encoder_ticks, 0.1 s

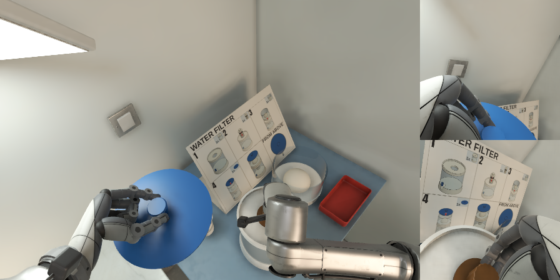R joints 26 22 -43 101 -4 -101 85, 613 -193 204, 0 -1 -100, 77 -64 0, 34, tips 14 23 134, 26 75 136, 7 73 136, -11 43 71. L joints 53 58 -48 100 -97 35 -121, 639 60 492, -7 -81 -59, -100 8 0, 15, tips 15 -29 133, 18 -71 135, 7 -49 68, -11 -46 60. Torso joints 873. Base. Camera 379 54 889, 61 -28 -74, -55 -83 -14
2340,2301,1559,3199,2005,898,3010,34,14,23,134,26,75,136,7,73,136,-11,43,71,2655,2709,1507,3191,948,2444,675,15,15,-29,133,18,-71,135,7,-49,68,-11,-46,60,873,0,0,2048

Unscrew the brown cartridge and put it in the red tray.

2339,2300,1558,3195,2004,901,3012,16,17,50,126,24,58,131,6,61,130,-11,43,69,2656,2709,1507,3192,949,2444,675,1,16,-65,118,23,-37,119,7,-48,68,-11,-46,60,873,0,0,2048
